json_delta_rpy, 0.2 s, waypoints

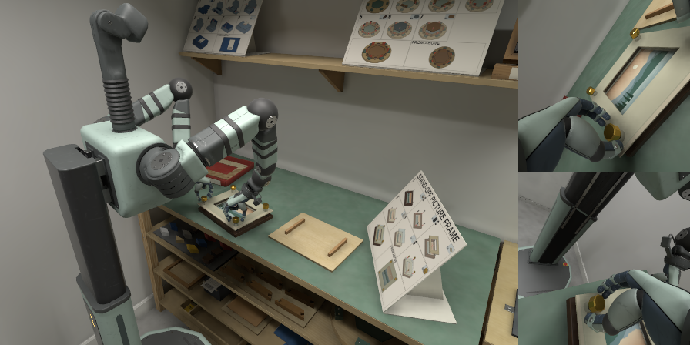R 363 -105 932, 0 0 -100, -61 79 0, 36, tips 12 15 104, 20 64 105, 5 63 105, -8 34 55. L 371 112 934, 0 1 -100, -100 4 0, 35, tips 13 -15 104, 20 -63 105, 5 -63 105, -8 -34 55. Base. Camera -276 -909 1617, 62 65 -43, 72 -69 -1

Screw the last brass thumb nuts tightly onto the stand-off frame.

{"right": {"position": {"x": 0.0, "y": 1.3, "z": 0.4}, "rotation": {"roll": 0.1, "pitch": 0.0, "yaw": 15.0}, "thumb": {"thumb_x": 0.1, "thumb_y": 0.1, "thumb_z": 0.0}, "index": {"index_x": -0.1, "index_y": -0.7, "index_z": 0.0}, "middle": {"middle_x": 0.0, "middle_y": 0.1, "middle_z": 0.0}, "ring": {"ring_x": 0.0, "ring_y": 0.0, "ring_z": 0.1}}, "left": {"position": {"x": 0.4, "y": 0.4, "z": -0.4}, "rotation": {"roll": 0.0, "pitch": -0.4, "yaw": 15.5}, "thumb": {"thumb_x": -0.1, "thumb_y": -0.1, "thumb_z": 0.0}, "index": {"index_x": 0.0, "index_y": 0.2, "index_z": 0.0}, "middle": {"middle_x": 0.0, "middle_y": -0.1, "middle_z": 0.0}, "ring": {"ring_x": 0.0, "ring_y": 0.2, "ring_z": -0.6}}}
